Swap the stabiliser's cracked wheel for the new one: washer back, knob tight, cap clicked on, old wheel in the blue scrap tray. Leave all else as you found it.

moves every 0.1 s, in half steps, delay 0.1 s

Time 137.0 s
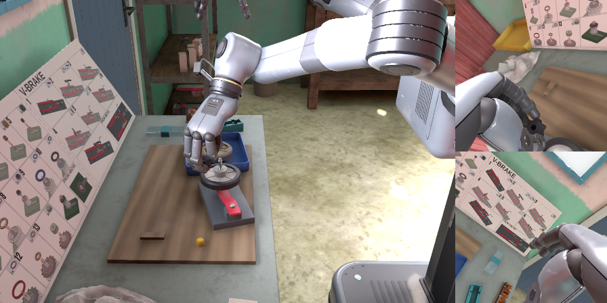C529 R496556535500600500400500503096t517487622i529606623m506607625r482607621e573553592 L488605443499600500534500594020t516474624i525437625m506438624r487459558e556532404

L528488532500402496500e484472603
L521500523500408498500e494468608
L513512517500430500500e494488576
L506520508500456500500e488510535
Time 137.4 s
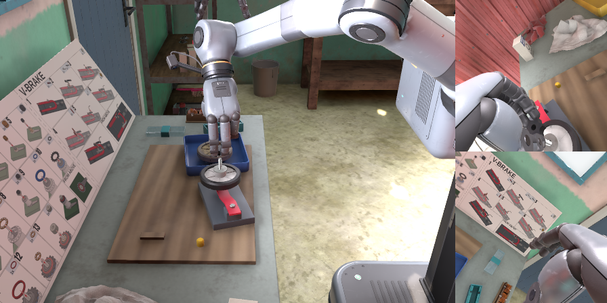C529 R496556535500600500400500503096t517487622i529606623m506607625r482607621e573553592 L494603449499600500466500594020t516474624i525437625m506438624r487458557e554527423

L502518500502478498500e489514511
hold
hold
hold
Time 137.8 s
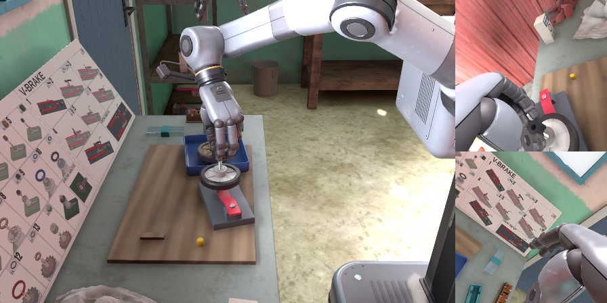C529 R496556535500600500400500503096t517487622i529606623m506607625r482607621e573553592 L494606449500600500453500588020t516474624i525437625m506438624r487458557e552529425

hold
L498500500
L500502500
L504504502
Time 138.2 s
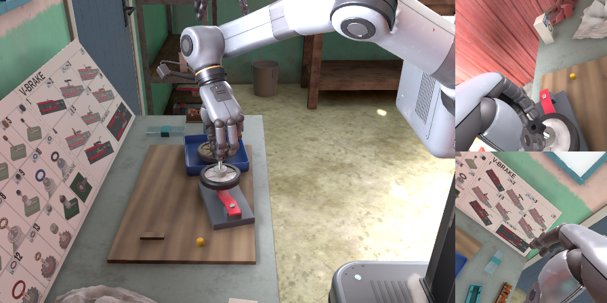C529 R496556535500600500400500503096t517487622i529606623m506607625r482607621e573553592 L494606449500600501453500588020t516474624i525437625m506438624r487458557e552529425

L506508504
L504512502
L502518500
L500522500
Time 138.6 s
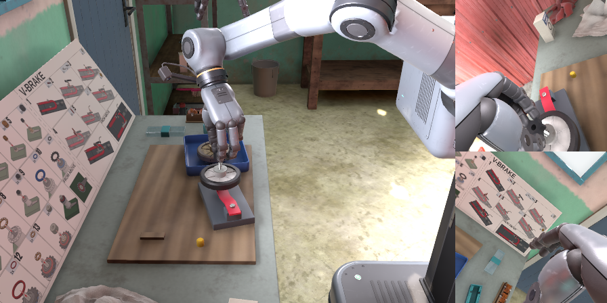C529 R496556535500600500400500503096t517487622i529606623m506607625r482607621e573553592 L495608450500600500453500588020t516474624i525437625m506438624r487458557e552530425

L500522500
L500518500
L502512500
hold
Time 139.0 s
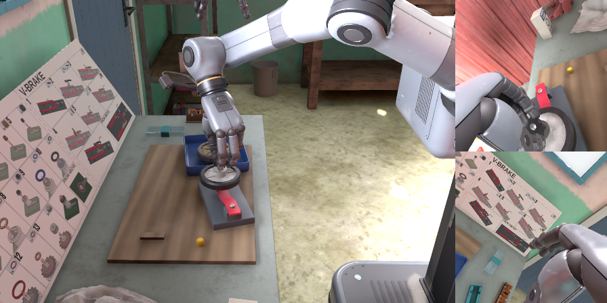C529 R496556535500600500400500503096t517487622i529606623m506607625r482607621e573553592 L495612450500600500453500588020t516474624i525437625m506438624r487458557e551532425

hold
L500502500500520500500
L498502500500542500500
L498502498500562500500
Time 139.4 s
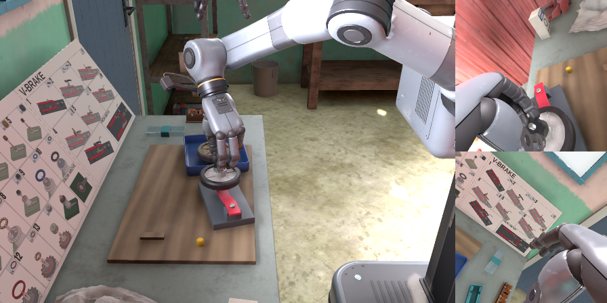C529 R496556535500600500400500503096t517487622i529606623m506607625r482607621e573553592 L495613450500600500462500593020t517474624i525437625m506438624r487458557e552530423

L498502498500576500500e524470471
L498502500500592500500
L498502500500602500500
L500502500500606500500e538476430
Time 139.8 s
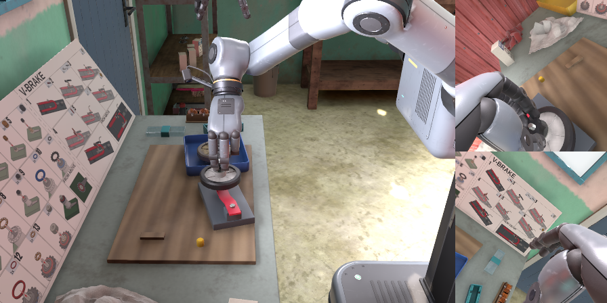C529 R497556535500600500400500503096t517487622i529606623m506607625r482607621e573553592 L494613450500600500521500598020t517474624i525437625m506438624r487458557e558524414

L500502500500606500500
L502502502500606500500
L502502502502606500500e540530390
L502502500502606500500e543552384
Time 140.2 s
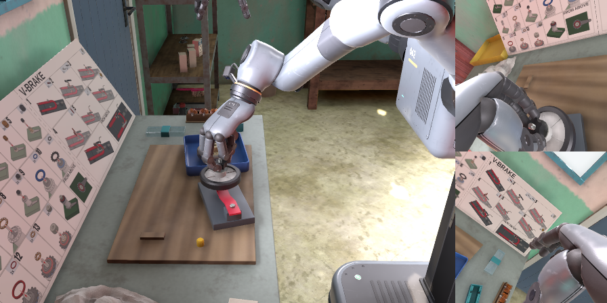C529 R496556535500600500400500503096t517487622i529606623m506607625r482607621e573553592 L494613450501600499584500554019t517473624i525437625m506438624r487458557e566525395

L502502500502608500500
L504504502500606500500
L504504500500600500500e535534446
L504504498502588500500
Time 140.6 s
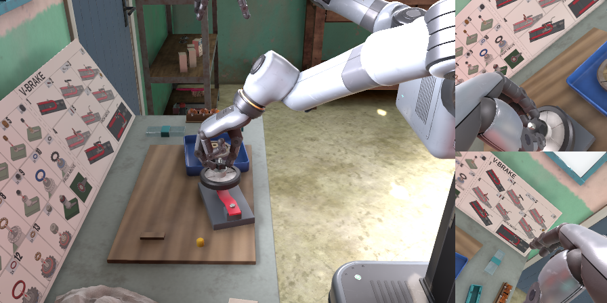C529 R496556535500600500400500503096t517487622i529606623m506607625r482607621e573553592 L494613450500600499598499479019t517473624i525437625m506438625r487458557e574533379

L504504498502574500500
L504502498500568500500
L502504498500566498500e491528489
L504504498500568498500e483552483
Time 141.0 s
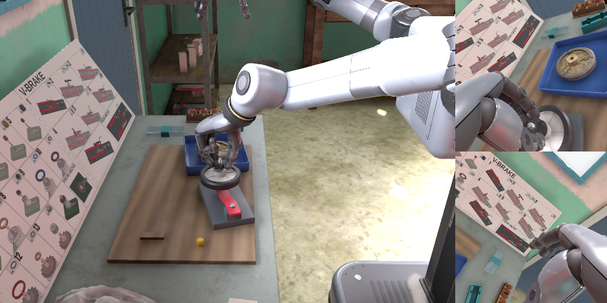C529 R496556535500600500400500503096t517487622i529606623m506607625r482607621e573553592 L494613450499600499572500430019t517473624i525436625m506437625r487458557e575536376

L504504496500568498500e477560487
R500500498 L504504496500578498500e466564498
L504504496500592498500
L504504496500602498500
